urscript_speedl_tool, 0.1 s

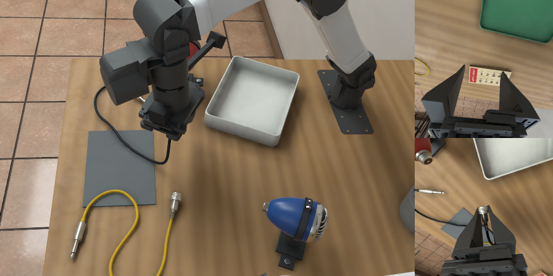R 17 594 594, 9 99 13, 91 -3 -42, 18. L 84 551 110, 1 100 3, 12 2 -99, 75. Camera 663, 7 74 67, 100 -9 0

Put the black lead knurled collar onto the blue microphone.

speedl(in_tool([-0.076, 0.111, -0.016, -0.48, -0.98, 1.06]), a=5) # right
rq_move(228) # right
speedl(in_tool([0.000, 0.000, 0.000, 0.00, 0.00, 0.00]), a=5) # left
rq_move(0) # left
